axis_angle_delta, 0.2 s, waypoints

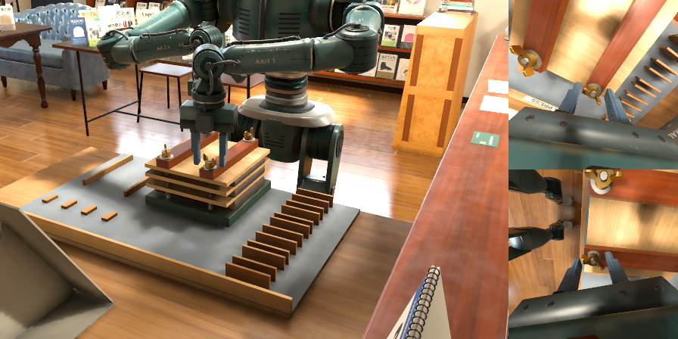R 347 -52 159, 0 0 -100, 95 33 0, 44. L 527 59 159, 0 -1 -100, -27 96 -1, 44. Base. Camera 1404 590 603, -82 -40 -42, -44 90 2

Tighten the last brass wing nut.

right position: 0.9 -1.2 4.2; rotation: 0.00 -0.01 1.00 15.6
left position: -0.4 0.6 3.8; rotation: 0.13 0.06 0.99 0.9
base: 0.0 0.0 0.0
